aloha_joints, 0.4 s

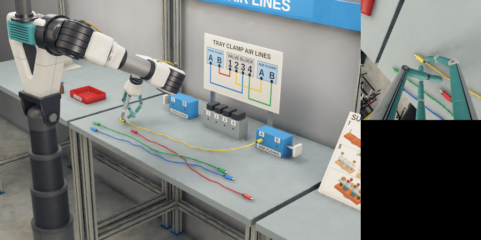R joints 59 22 -80 79 -104 62 -35, 517 114 35, 2 42 -91, -5 -91 -42, 46, tips 0 53 154, 16 9 199, -15 9 200. Torso joints 492. Base. Camera -1097 -1633 980, 70 61 -38, 66 -75 0
[1.029, 0.386, -1.392, 1.373, -1.812, 1.074, -0.619, 0.26, 0.000, 0.053, 0.154, 0.016, 0.009, 0.199, -0.015, 0.009, 0.200, 0.492, 0.000, 0.000, 0.000]

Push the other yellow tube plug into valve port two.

[1.001, 0.372, -1.400, 1.332, -1.821, 1.042, -0.648, 0.27, 0.000, 0.053, 0.154, 0.016, 0.010, 0.199, -0.015, 0.009, 0.200, 0.492, 0.000, 0.000, 0.000]
